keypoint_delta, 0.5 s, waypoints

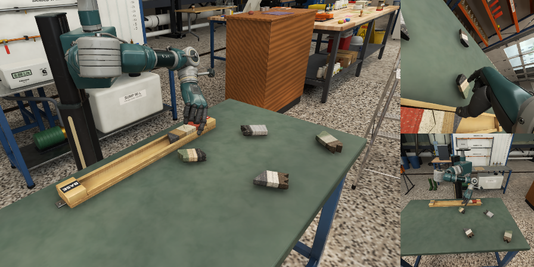R -38 417 794, -26 95 -15, 52 0 -85, 49, tips 15 3 124, 15 90 125, 6 44 74, -10 40 66, -21 39 60. Base. Camera 504, -1 49 87, 100 3 0

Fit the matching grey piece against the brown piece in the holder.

R533493407615510544561509534t500500500i500500500m500500500r500500500l500500500 B500500500
